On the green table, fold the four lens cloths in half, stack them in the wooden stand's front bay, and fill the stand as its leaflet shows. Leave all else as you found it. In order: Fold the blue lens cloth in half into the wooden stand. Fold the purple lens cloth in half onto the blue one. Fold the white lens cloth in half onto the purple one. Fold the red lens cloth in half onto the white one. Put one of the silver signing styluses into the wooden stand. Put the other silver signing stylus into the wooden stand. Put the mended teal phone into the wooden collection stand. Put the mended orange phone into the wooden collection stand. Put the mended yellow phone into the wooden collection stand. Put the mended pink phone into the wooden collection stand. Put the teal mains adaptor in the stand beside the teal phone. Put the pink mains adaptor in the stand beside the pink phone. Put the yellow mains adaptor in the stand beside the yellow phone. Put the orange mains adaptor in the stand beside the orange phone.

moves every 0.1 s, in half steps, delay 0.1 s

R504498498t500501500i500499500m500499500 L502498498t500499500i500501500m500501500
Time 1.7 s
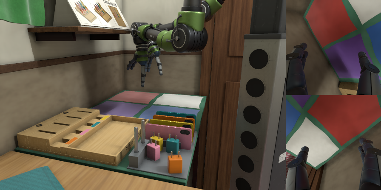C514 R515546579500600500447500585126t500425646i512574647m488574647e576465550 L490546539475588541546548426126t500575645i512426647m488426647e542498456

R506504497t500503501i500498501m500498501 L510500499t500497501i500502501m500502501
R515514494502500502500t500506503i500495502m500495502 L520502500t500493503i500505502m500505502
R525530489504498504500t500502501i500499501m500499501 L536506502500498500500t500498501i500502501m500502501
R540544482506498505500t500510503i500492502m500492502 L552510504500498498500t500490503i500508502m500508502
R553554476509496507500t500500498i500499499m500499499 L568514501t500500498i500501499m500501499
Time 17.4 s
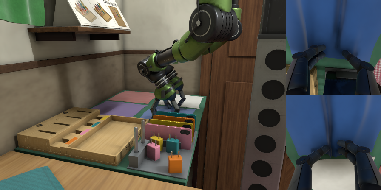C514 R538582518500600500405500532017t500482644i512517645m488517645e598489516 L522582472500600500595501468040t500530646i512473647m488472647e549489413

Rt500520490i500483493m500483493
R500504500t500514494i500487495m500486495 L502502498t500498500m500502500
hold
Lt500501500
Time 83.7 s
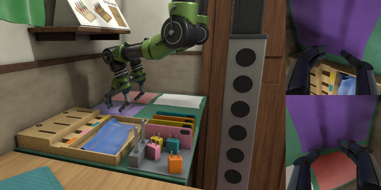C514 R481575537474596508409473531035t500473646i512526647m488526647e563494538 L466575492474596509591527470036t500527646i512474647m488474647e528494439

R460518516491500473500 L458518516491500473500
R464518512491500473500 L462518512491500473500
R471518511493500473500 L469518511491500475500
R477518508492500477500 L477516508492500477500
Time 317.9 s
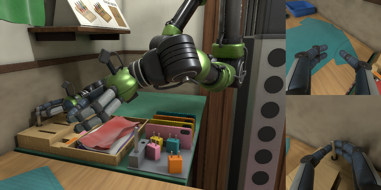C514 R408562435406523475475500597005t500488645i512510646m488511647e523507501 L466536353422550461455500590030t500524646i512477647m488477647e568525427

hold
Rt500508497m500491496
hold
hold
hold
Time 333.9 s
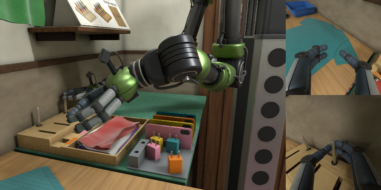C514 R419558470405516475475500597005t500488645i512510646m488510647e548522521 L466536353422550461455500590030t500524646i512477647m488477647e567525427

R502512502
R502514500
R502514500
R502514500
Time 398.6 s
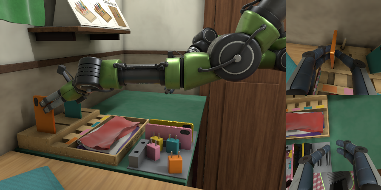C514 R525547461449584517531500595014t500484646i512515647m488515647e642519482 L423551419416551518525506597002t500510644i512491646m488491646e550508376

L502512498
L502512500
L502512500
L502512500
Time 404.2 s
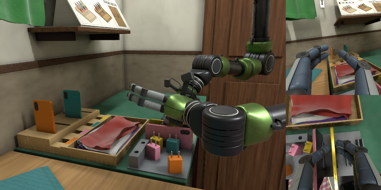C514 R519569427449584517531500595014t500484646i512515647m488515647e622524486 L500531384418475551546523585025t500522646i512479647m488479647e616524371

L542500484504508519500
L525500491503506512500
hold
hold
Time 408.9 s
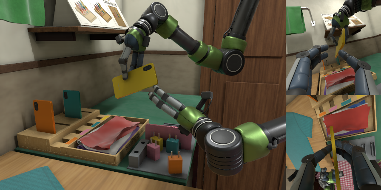C514 R486527424476594477548532582002t500491645i512510646m488510646e582521469 L511536402432454557547532582025t500522646i512479647m488479647e620524369

R498496500 L487490543500502504500
L487490527
L492492515500502502500
L497496506
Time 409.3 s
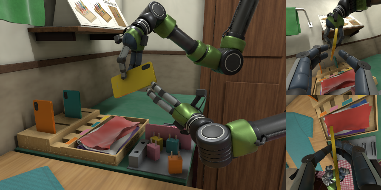C514 R486527424476594477548532582002t500491645i512510646m488510646e581521469 L509535407433453557547533582025t500522646i512479647m488479647e618524367

hold
hold
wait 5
Rt500519490i500481491m500482491 L500496504498500502500
L495494508497500506500t500499500i500501500m500501500
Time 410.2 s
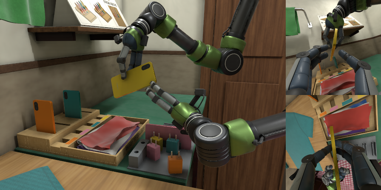C514 R486527424476594477548532582002t500491645i512510646m488510646e581521469 L509535408433453558547533582025t500522646i512479647m488479647e618524367

L489490513497500508500
L484488516495500510500
L480484520495500510500t500496499i500504499m500504499
L478482522t500498500i500503500m500502500
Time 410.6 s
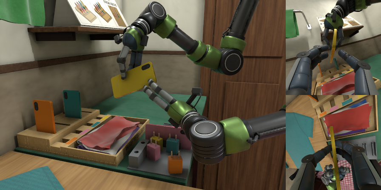C514 R486527424476594477548532582002t500491645i512510646m488510646e581521469 L506533410436451559546537581023t500520646i512480647m488481647e615525367

L480482522t500495499i500504499m500504499
L484484518t500501500i500500501m500501500
L489488513t500499500i500501500
L493490509t500501500
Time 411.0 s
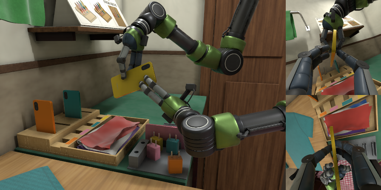C514 R486527424476594477548532582002t500491645i512510646m488510646e581521469 L503531413436450559545538581018t500518645i512483647m488483646e613525366

L495494506
hold
hold
hold
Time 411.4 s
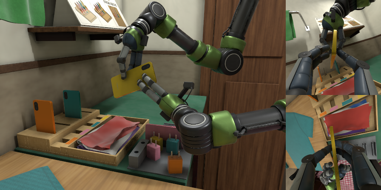C514 R486527424476594477548532582002t500491645i512510646m488510646e582521469 L502530414436450559545538581018t500518645i512483647m488483646e612525366

hold
Lt500496500i500505500m500505500
hold
Li500505500
Lt500496500i500505500m500505500
Lt500496500i500505500m500505500
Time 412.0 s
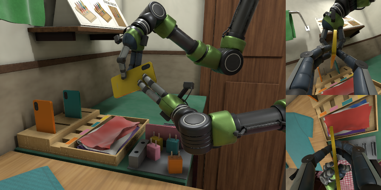C514 R486527424476594477548532582002t500491645i512510646m488510646e582521469 L502530414436450559545538581010t500515645i512488647m488488646e612525366

Li500505500m500505500
Lt500501500i500501499m500501499
Lt500491496i500507496m500507497
Lt500482491i500514493m500513493
Lt500476487i500519491m500518491
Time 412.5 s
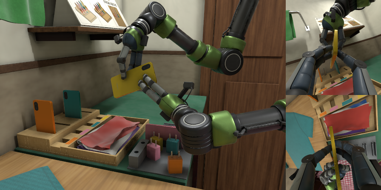C514 R486527424476594477548532582002t500491645i512510646m488510646e582521469 L502530414436450559545538581004t500512645i512491646m488491646e612525366

Lm500518491
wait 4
L504498500
hold
hold
Rt500514493i500486493m500485493
Rt500505498i500495498m500495498
Rt500499500i500501500m500501500
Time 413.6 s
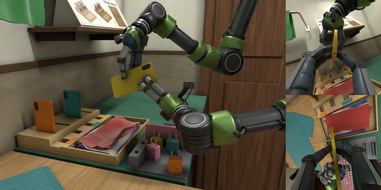C514 R486527424476594477548532582003t500490645i512510647m488511646e582521469 L502530414436450559545538581002t500511644i512492646m488491646e612525366

Rt500498500i500502500m500502500
Rt500497500i500503500m500503500
Rt500496500i500504500m500504500
R502500500t500494500i500505499m500505499 L504498500
hold
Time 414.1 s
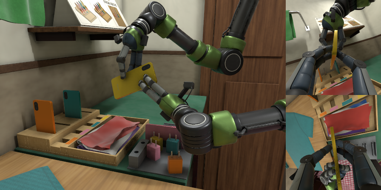C514 R486527424476594477548532582011t500487645i512515647m488515647e581521469 L502530414436450559545538581002t500511644i512491646m488491646e612525366

Ri500503500m500502500
Rm500500501 L502498500
Rt500499501
Ri500499500m500499500
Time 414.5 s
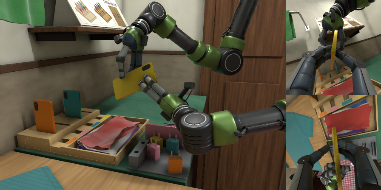C514 R486527424476594477548532582019t500483645i512519647m488518647e581521469 L502530414436451559545538581002t500510644i512491646m488491646e613525366

Ri500498500
Lt500480489i500519490
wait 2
R504488500t500503499i500498499m500498499
R504476502t500506498i500495499m500496499
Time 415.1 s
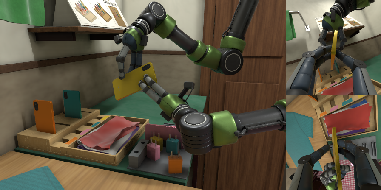C514 R486527424476594477548532582018t500482646i512518647m488517647e581521469 L502530413436451559545538581002t500510644i512491646m488491646e612525366

R508462505t500510496i500492497m500493498
R511456509t500509496i500492497m500492497
R518462516t500497501i500500501m500500501
R525476525504500502500i500503502
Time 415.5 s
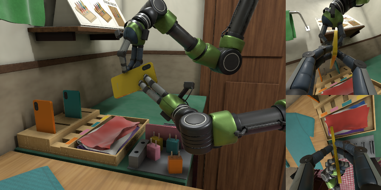C514 R487521425476594477548532582005t500491642i512511645m488514646e580520469 L502530413436450559545538581002t500511644i512492646m488491646e612525366

R542500539509498507500t500493503
R560524555517496510500 L502498500500500500500
R577544571525494515500 L500496502500498496500
R586554578530492517500 L498494502499496492500
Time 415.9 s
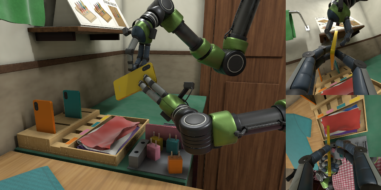C514 R495523433472594483545529585014t500484645i512515647m488516647e589523472 L502530413436451559545538581002t500510643i512491646m488491646e613525366

R586558578532492520500 L495494506500494486500
R582558575532492520500 L491492507498490478500
R577556569530492517500 L485492512497488472500
R574554564528492517500 L480492516497486468500
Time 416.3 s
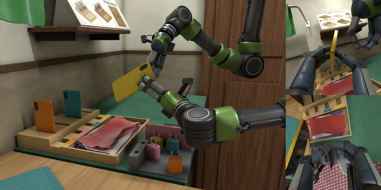C514 R508532445462592498539518591014t500484645i512515647m488516647e610525477 L500529415428459556545534582002t500510643i512491646m488491646e616524366

R570554562528494517500 L476492520498486466500
R568554558527494515500 L473492523498486464500
R563552553525494515500 L471492525496486465500
R557546546523494513500 L469492527496486465500
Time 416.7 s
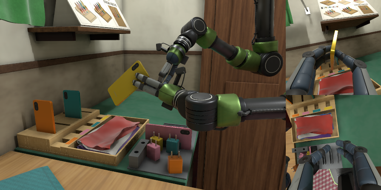C514 R518541455454588510534507594014t500484645i512515647m488516647e630523480 L495529418417476551545527585002t500510643i512491646m488491646e618524364

R546538537519496512500 L467492531498486466500
R533528526515496510500 L464492532498486466500
R520516516 L462494534497486468500
R511508507 L462494536497486468500
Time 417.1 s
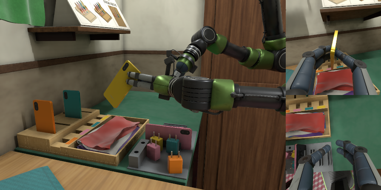C514 R524546460448584516531501595014t500484645i512515647m488516647e641520482 L489529423411494545543520588002t500510643i512491646m488491646e616524363

L460494538497486470500
R502500500 L459494542497486470500
L460496552497486468500
L461498566497486468500
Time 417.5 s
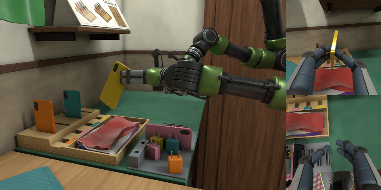C514 R525547460448584517531500595014t500484645i512515647m488516647e642519482 L482529430408511537539514591002t500510643i512491646m488491646e608525364

L461502584498486466500
L459508600498486466500t500481490i500520490m500518491
L458514610498486466500
L455516616498486466500
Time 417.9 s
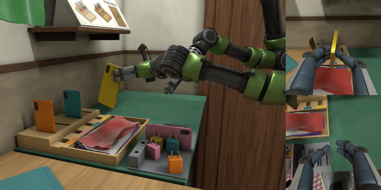C514 R525547461448584517531500595014t500484645i512515647m488516647e642519482 L475531444409529530533509594002t500510643i512491646m488491646e595525370

L452518609497488470500
L449518597497490474500
L442520574498492478500
L436518555500494484500
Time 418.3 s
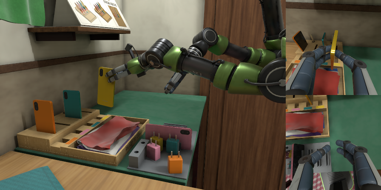C514 R525547461448584517531500595014t500484645i512515647m488516647e642519482 L467535461413543523528506596002t500510644i512491646m488491646e581521382

L431516539499496488500
L428516530
L427516524501498494500
L427516522500498496500
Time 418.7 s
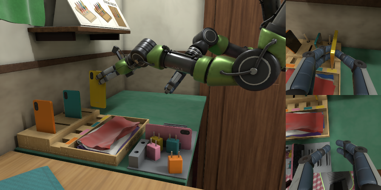C514 R525547461448584517531500595014t500484645i512515647m488516647e642519482 L455538467415548521527505596002t500510643i512491646m488491646e569516389

L431514521500498496500
L440512518
L452508515
L465506510
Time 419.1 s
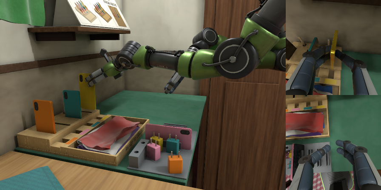C514 R525547461448584517531500595014t500484645i512515647m488516647e642519482 L444541470416550521526504596002t500510644i512491646m488491646e559509395

L479502506
hold
hold
hold
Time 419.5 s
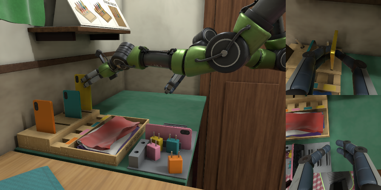C514 R525547461448584517531500595014t500484645i512515647m488516647e642519482 L441542471416550521526504596002t500510644i512491646m488491646e557507396

hold
hold
hold
L500496496
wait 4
